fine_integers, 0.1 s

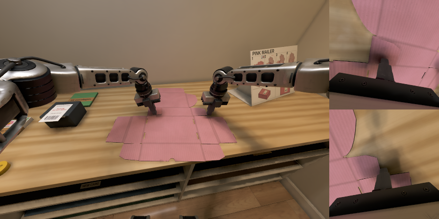R 555 -235 16, 6 -1 -100, 0 -100 1, 0. L 556 54 21, 5 -25 -97, 0 -97 25, 0. Base. Head 0 40. Camera 124 0 401, 76 0 -64, 0 -100 0
55473,-23460,1560,31343,-66,865,0,55632,5419,2115,28855,119,774,0,0,0,0,5,7012

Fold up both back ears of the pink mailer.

55573,-23127,2650,32738,-132,897,0,55615,5290,1798,28805,102,767,0,7,-1,0,3,7010
